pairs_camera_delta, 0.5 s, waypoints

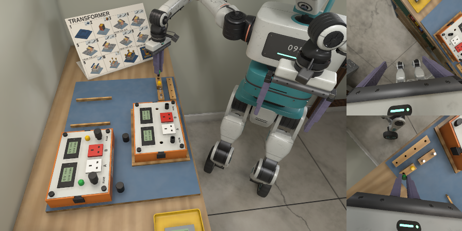R -73 -222 1160, -4 69 72, -60 56 -58, 16. L 309 7 674, -4 70 72, -89 -34 29, 128. Base. Camera 771, 4 -70 -72

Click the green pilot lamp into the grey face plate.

R: position x=+8 y=+46 z=-95 rotation rx=+0.0 ry=-2.3 rz=-2.7 grip=-9 | L: position x=+0 y=+0 z=+0 | base forward=+0 left=+0 turn_left=+0.0
